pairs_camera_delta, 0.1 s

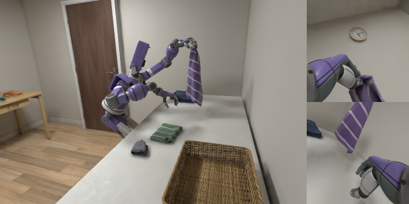R 139 22 1434, 30 90 33, 94 -34 8, 46, tips 14 16 125, 21 78 125, 4 78 125, -13 78 122. L 335 -446 1526, 57 74 -37, -38 63 67, 1, tips 16 -38 124, 21 -53 126, 6 -54 127, -13 -48 122. Base. Camera 1393, -5 -95 -30

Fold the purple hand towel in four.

R: position x=+0 y=+0 z=+1 grip=+1 thumb thumb_x=+0 thumb_y=+0 thumb_z=+0 index index_x=+0 index_y=+0 index_z=+0 middle middle_x=+0 middle_y=+0 middle_z=+0 ring ring_x=+0 ring_y=+0 ring_z=+0 | L: position x=+0 y=-1 z=+1 rotation rx=-0.1 ry=+0.0 rz=+0.0 grip=-1 thumb thumb_x=+5 thumb_y=-41 thumb_z=-23 index index_x=-2 index_y=+26 index_z=-13 middle middle_x=-1 middle_y=+15 middle_z=-8 ring ring_x=+0 ring_y=+0 ring_z=+0 | base forward=+0 left=-20 turn_left=+0.2
